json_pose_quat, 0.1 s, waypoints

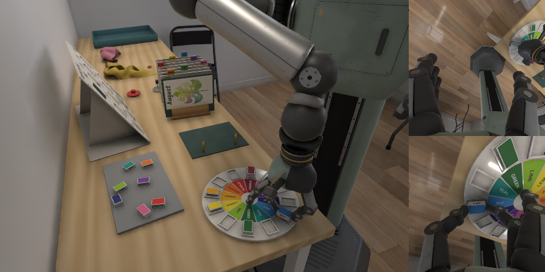R 454 -7 35, 1 0 -100, -10 -99 0, 26, tips 0 -23 145, 23 79 145, 0 22 147, -23 86 142. L 443 200 319, 0 0 -100, 0 -100 0, 126, tips 0 76 145, 23 -74 147, 0 -74 147, -23 -74 147. Base. Camera 886 87 515, -68 -48 -56, -56 83 -3
{"right": {"position": [0.454, -0.007, 0.035], "rotation": [0.001, -0.999, 0.050, -0.003], "gripper": 0.026, "thumb": [0.000, -0.023, 0.145], "index": [0.023, 0.079, 0.145], "middle": [0.000, 0.022, 0.147], "ring": [-0.023, 0.086, 0.142]}, "left": {"position": [0.443, 0.200, 0.319], "rotation": [0.000, 1.000, 0.000, -0.001], "gripper": 0.126, "thumb": [0.000, 0.076, 0.145], "index": [0.023, -0.074, 0.147], "middle": [0.000, -0.074, 0.147], "ring": [-0.023, -0.074, 0.147]}, "base": [0.000, 0.000, 0.000]}

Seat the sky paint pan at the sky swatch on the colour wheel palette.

{"right": {"position": [0.454, -0.008, 0.029], "rotation": [-0.001, -0.999, 0.053, -0.001], "gripper": 0.012, "thumb": [0.000, -0.016, 0.143], "index": [0.023, 0.078, 0.145], "middle": [0.000, 0.011, 0.143], "ring": [-0.023, 0.089, 0.140]}}
